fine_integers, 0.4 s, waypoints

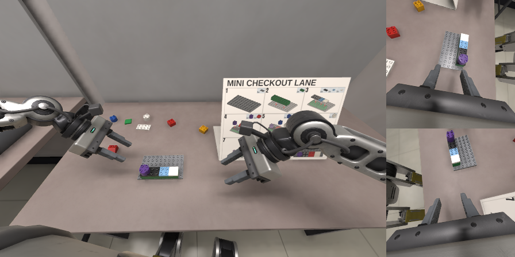R 307 -50 106, -12 58 -81, 98 21 0, 48. L 318 281 100, 12 -61 -78, -98 -19 0, 48. Base. Camera 119 15 457, 68 13 -72, 19 -98 0
30682,-5024,10581,-16390,-20163,-5305,4801,31815,28128,9952,20254,-16728,7066,4806,0,0,0

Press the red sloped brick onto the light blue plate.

30667,-4999,10560,-16394,-20164,-5298,4801,36072,39310,5922,20428,-17002,6670,4806,0,-6,-3
